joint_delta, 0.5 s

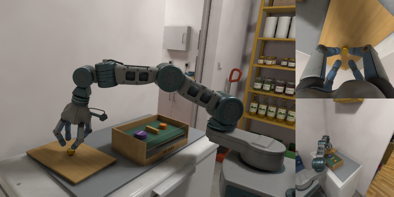R joints 12 -53 57 42 14 68 -43, 690 315 84, 22 7 -97, 32 94 14, 38, tips 0 -29 158, 29 0 157, 0 29 157, -28 0 157. Torso joints 573. Base. Camera 76 836 465, 48 -84 -25, -86 -50 6

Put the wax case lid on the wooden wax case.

R522475522496493479510501t500501500i500500500m500500500r500500500 B500500500
